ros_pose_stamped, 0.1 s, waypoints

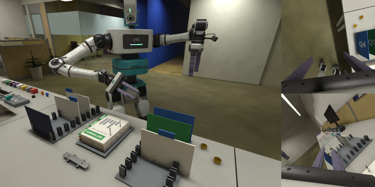R 513 -195 224, 92 36 -18, 12 -68 -73, 27. L 520 200 301, 0 0 -100, 49 -87 0, 128. Base. Camera 1130 -510 512, -81 45 -38, 48 87 1
right_pose: {position: {x: 0.5129, y: -0.1948, z: 0.2238}, orientation: {x: -0.748, y: 0.174, z: -0.528, w: 0.363}}
right_gripper: {position: 0.0274}
left_pose: {position: {x: 0.5204, y: 0.2001, z: 0.3014}, orientation: {x: -0.968, y: -0.252, z: -0.001, w: 0.001}}
left_gripper: {position: 0.1280}
base: {forward: 0.0000, left: 0.0000, turn_left: 0.000}

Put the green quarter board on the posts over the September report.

right_pose: {position: {x: 0.5416, y: -0.1938, z: 0.2181}, orientation: {x: -0.788, y: 0.073, z: -0.519, w: 0.322}}
left_pose: {position: {x: 0.5200, y: 0.2001, z: 0.3017}, orientation: {x: -0.969, y: -0.247, z: 0.000, w: -0.002}}
base: {forward: -0.0003, left: 0.0002, turn_left: 0.000}
